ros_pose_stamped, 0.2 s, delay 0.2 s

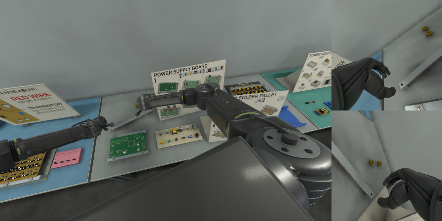R 583 -107 892, 6 -34 -94, 99 15 1, 33, tips 13 17 104, 20 62 106, 6 62 106, -8 34 55, -18 33 50. L 542 186 890, 6 0 -100, -99 -10 -6, 32, tips 12 -17 104, 20 -62 105, 5 -62 105, -8 -34 56, -18 -33 50. Base. Camera 121 -28 1499, 52 -23 -83, -40 -92 0
right_pose: {position: {x: 0.5826, y: -0.1070, z: 0.8924}, orientation: {x: 0.642, y: 0.746, z: -0.111, w: 0.136}}
right_gripper: {position: 0.0326}
right_thumb: {thumb_x: 0.0127, thumb_y: 0.0169, thumb_z: 0.1044}
right_index: {index_x: 0.0205, index_y: 0.0620, index_z: 0.1056}
right_middle: {middle_x: 0.0057, middle_y: 0.0622, middle_z: 0.1055}
right_ring: {ring_x: -0.0084, ring_y: 0.0340, ring_z: 0.0551}
right_little: {little_x: -0.0181, little_y: 0.0326, little_z: 0.0501}
left_pose: {position: {x: 0.5423, y: 0.1856, z: 0.8902}, orientation: {x: -0.742, y: 0.669, z: -0.021, w: 0.021}}
left_gripper: {position: 0.0322}
left_thumb: {thumb_x: 0.0125, thumb_y: -0.0169, thumb_z: 0.1039}
left_index: {index_x: 0.0197, index_y: -0.0616, index_z: 0.1051}
left_middle: {middle_x: 0.0051, middle_y: -0.0619, middle_z: 0.1049}
left_ring: {ring_x: -0.0083, ring_y: -0.0338, ring_z: 0.0557}
left_little: {little_x: -0.0175, little_y: -0.0329, little_z: 0.0497}
base: {forward: 0.0000, left: 0.0000, turn_left: 0.000}

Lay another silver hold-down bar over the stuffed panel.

right_pose: {position: {x: 0.5870, y: -0.1080, z: 0.8751}, orientation: {x: 0.646, y: 0.740, z: -0.125, w: 0.144}}
right_gripper: {position: 0.0328}
right_thumb: {thumb_x: 0.0126, thumb_y: 0.0170, thumb_z: 0.1044}
right_index: {index_x: 0.0204, index_y: 0.0627, index_z: 0.1056}
right_ring: {ring_x: -0.0085, ring_y: 0.0340, ring_z: 0.0551}
right_little: {little_x: -0.0179, little_y: 0.0325, little_z: 0.0502}
left_pose: {position: {x: 0.5466, y: 0.1837, z: 0.8766}, orientation: {x: -0.752, y: 0.659, z: -0.003, w: -0.001}}
left_gripper: {position: 0.0323}
left_thumb: {thumb_x: 0.0126, thumb_y: -0.0168, thumb_z: 0.1039}
left_index: {index_x: 0.0197, index_y: -0.0608, index_z: 0.1051}
left_middle: {middle_x: 0.0051, middle_y: -0.0611, middle_z: 0.1050}
left_ring: {ring_x: -0.0085, ring_y: -0.0339, ring_z: 0.0561}
left_little: {little_x: -0.0181, little_y: -0.0328, little_z: 0.0494}
